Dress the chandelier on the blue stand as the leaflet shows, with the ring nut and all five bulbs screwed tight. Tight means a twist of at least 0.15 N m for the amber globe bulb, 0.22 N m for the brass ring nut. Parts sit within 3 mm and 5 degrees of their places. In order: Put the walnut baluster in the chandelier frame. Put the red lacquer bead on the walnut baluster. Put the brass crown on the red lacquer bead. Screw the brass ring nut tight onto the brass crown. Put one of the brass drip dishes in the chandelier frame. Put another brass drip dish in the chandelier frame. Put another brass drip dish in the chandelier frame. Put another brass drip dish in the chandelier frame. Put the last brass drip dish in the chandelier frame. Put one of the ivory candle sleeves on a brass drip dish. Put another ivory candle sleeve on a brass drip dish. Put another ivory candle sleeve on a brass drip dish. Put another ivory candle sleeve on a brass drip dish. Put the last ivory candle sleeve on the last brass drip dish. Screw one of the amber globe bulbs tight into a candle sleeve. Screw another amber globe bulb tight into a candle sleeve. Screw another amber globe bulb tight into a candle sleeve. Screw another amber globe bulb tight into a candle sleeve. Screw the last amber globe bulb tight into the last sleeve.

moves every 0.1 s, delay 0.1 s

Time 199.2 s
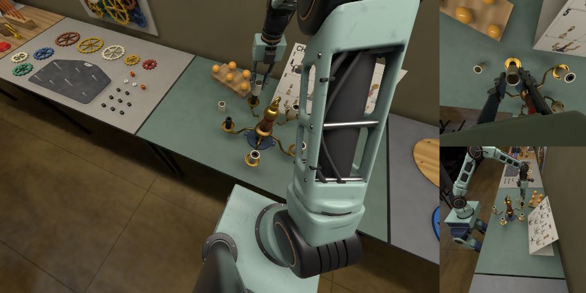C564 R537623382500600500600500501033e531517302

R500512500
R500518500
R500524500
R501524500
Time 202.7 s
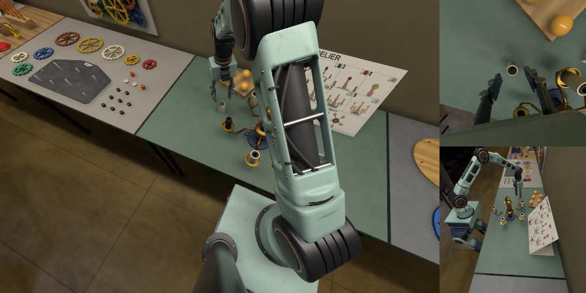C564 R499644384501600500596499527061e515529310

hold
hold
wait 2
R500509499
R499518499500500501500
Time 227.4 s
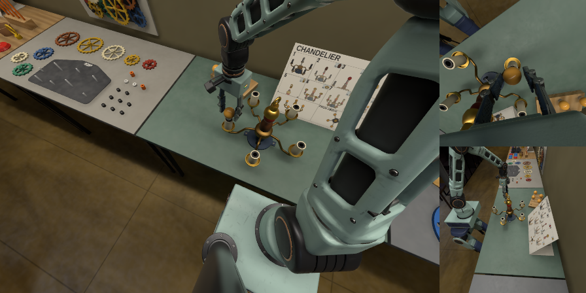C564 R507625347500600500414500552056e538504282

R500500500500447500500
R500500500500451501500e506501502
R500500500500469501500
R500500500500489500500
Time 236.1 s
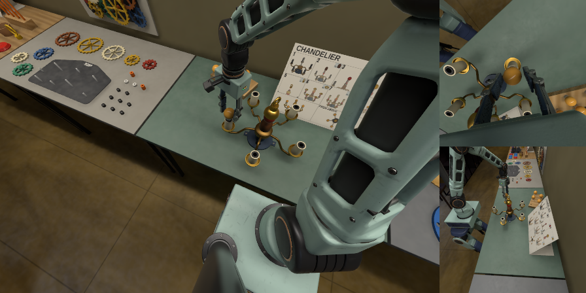C564 R507626347500600500420500561056e537504283

R500500500500447501500
R500500500500447501500
R500500500500459500500
R500500500500481500500
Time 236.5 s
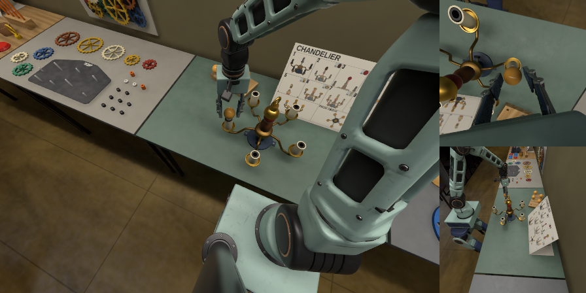C564 R507625347500600500401500485056e541504284

hold
hold
R500500500500500500483
hold
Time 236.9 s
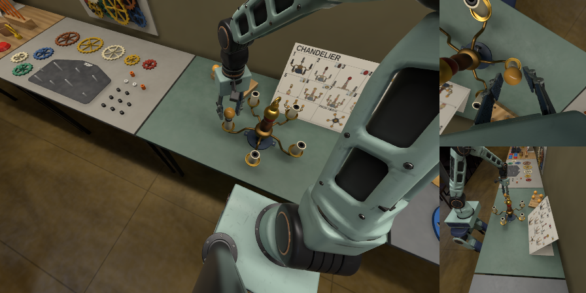C564 R507625347500600500405500468056e542505284

hold
hold
hold
hold
R500500500500504500495
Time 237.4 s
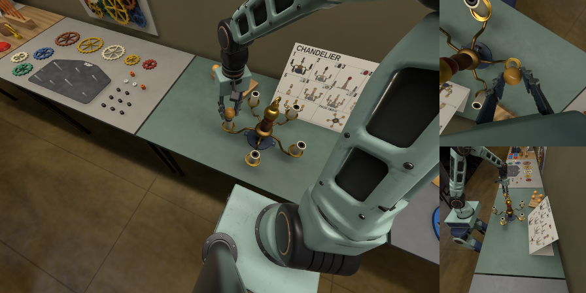C564 R507625347500600500405500468043e542505285

R500500500500522500500
R500500500500542500500
R500500500500552500500
R500500500500552500500
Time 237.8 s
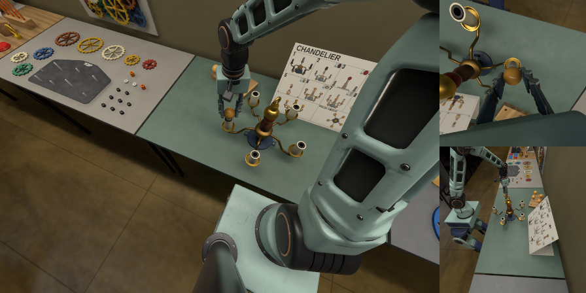C564 R507626347500600500400500501043e541504284

R500500500500553499500
R500500500500553499500
R500500500500553499500
R500501500500552499500e488499497
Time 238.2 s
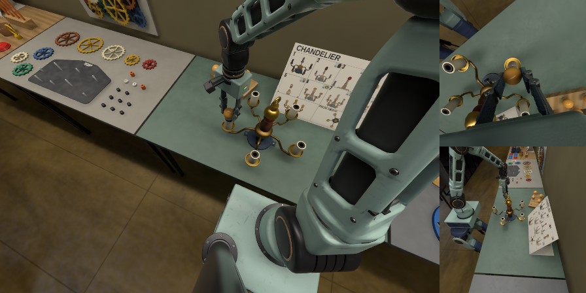C564 R507626347500600500424500564043e537504282

R500501500500553499500
R500501501499552500500
R500501501499553500500
R499501501500553500500
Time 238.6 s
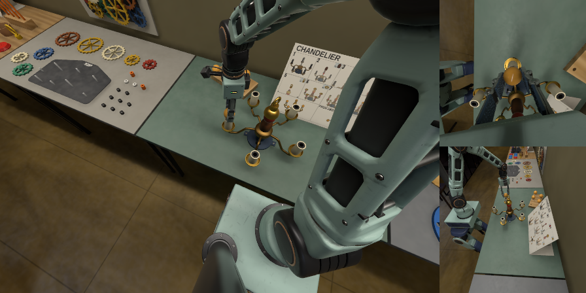C564 R507626347500600500502500600043e533504281

R499501501500553500500
R500501501499552500500
R500501501499553500500
R500501501500553500500
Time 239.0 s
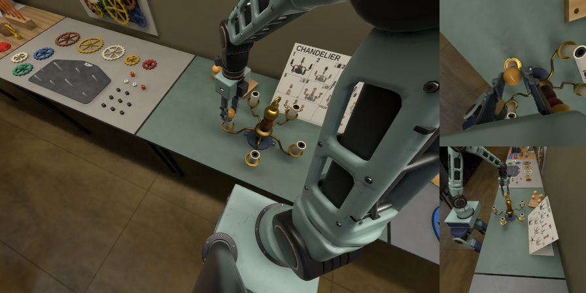C564 R507626347500600500573500568043e530503280

R500501501500552500500
R500501501500552500500
R500501501500553500500
R500501501500554500500e489501497
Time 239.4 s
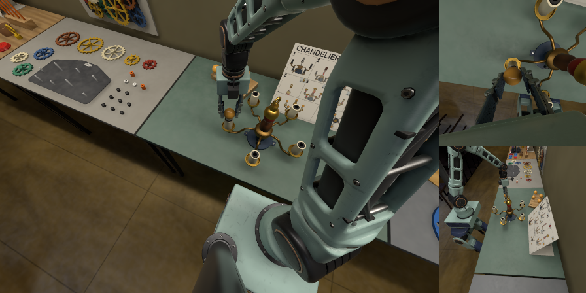C564 R507626347500600500600500506043e527504279

R500501501500552500500
R500501501500552500500
R501501501500552500500
R501501501500553499500
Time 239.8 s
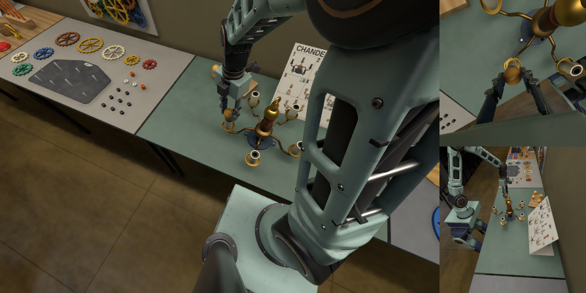C564 R507626347500600500566500425043e523504278

R501501501500553499500
R501501501500552500500
R501501501499553500500
R501501501499553500500
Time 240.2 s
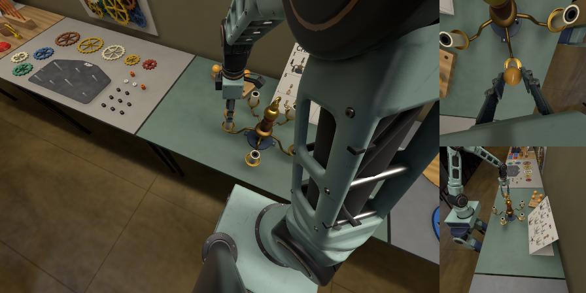C564 R507626347500600501492501400043e519504277

R501501500499552500500e485503497
R501501500499553500500
R501501500499552500500
R501501500499549500500
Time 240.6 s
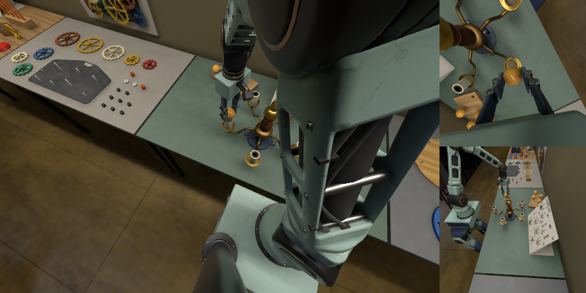C564 R507626347500600501423500436043e514506275

R500500500499532500500
R500500501
hold
R500500500501502500494
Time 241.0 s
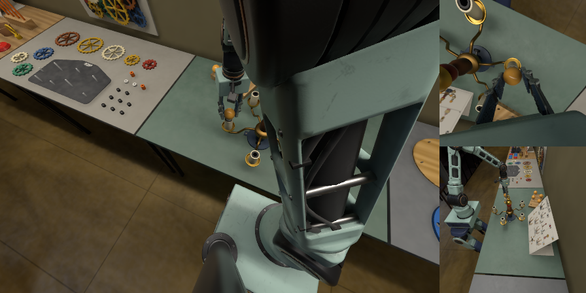C564 R507626347500600500403500477043e510507275

hold
hold
hold
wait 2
R500500500500501500528
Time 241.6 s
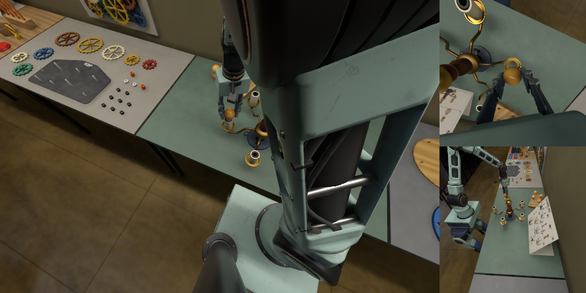C564 R507626347500600501403500477042e511507274

hold
hold
hold
hold
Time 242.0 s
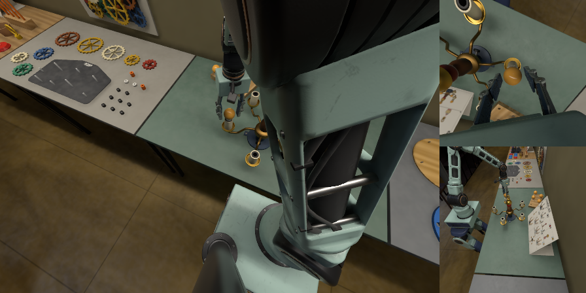C564 R507626347499600501403500478067e511507274

hold
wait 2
R500500500500478500500
R500500500500457500500
R501500500500449500500
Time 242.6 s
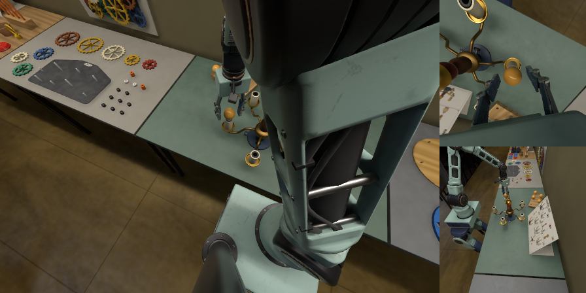C564 R507626347500600500406500465071e512506275

R500500500500449500500
R500500500500448500500
R500500500500448500500
R500500500500448500500
